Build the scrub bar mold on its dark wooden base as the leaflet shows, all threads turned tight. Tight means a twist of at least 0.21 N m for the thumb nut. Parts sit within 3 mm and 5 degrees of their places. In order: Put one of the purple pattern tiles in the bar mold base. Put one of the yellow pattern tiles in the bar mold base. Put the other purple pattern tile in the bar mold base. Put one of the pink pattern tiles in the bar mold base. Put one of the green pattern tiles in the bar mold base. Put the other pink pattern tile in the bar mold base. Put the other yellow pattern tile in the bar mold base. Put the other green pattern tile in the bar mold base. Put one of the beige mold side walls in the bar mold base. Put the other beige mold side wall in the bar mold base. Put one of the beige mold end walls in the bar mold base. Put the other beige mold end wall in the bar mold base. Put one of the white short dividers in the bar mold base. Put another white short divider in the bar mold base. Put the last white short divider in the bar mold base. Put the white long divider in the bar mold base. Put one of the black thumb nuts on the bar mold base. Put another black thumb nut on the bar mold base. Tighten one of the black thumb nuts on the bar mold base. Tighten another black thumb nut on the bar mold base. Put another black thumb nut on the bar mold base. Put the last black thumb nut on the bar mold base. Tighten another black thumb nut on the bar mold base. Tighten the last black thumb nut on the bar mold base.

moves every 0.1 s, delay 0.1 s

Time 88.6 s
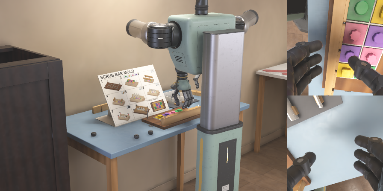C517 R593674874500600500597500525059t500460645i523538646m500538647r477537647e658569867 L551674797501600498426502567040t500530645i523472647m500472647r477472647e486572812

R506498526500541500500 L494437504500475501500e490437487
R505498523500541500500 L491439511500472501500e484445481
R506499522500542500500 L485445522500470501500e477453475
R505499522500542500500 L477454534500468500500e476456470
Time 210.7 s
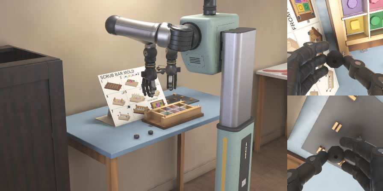C517 R544678875500600499520501598023t500480645i523516646m500521647r477516646e606568889 L507667805500600500542500409023t500521645i523482646m500480647r477483647e465565753

B448528501
B451526500
B458523500
B468518500
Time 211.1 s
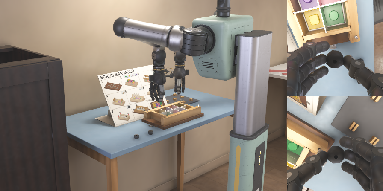C517 R555677848500600500519500598023t500480645i523516646m500521647r477516646e617568861 L518667778499600500542500409023t500521645i523482646m500480647r477483647e477565726

B480511500
hold
hold
hold
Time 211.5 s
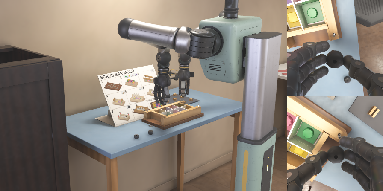C517 R558677840500600500519500598023t500480645i523516646m500521647r477516646e619568855 L521667770499600500542501409023t500521645i523482646m500480647r477483647e479565720

hold
hold
hold
hold
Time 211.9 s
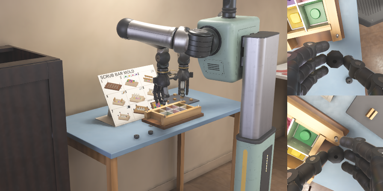C517 R558678842500600500519500598023t500480645i523516646m500521647r477516646e620568856 L521667772500600500542500409023t500521645i523482646m500480647r477483647e479565720

hold
hold
hold
R502505500 L501512500500503500500
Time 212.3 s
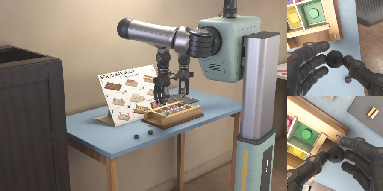C517 R558678841500600500519500598023t500480645i523516646m500521647r477516646e620568856 L521667771499600500542500409023t500521645i523482646m500480647r477483647e479565720

R503510501 L502525501500506500500
R502508501 L502531501500507499500
L500528501501507499500
R500499499 L500517499
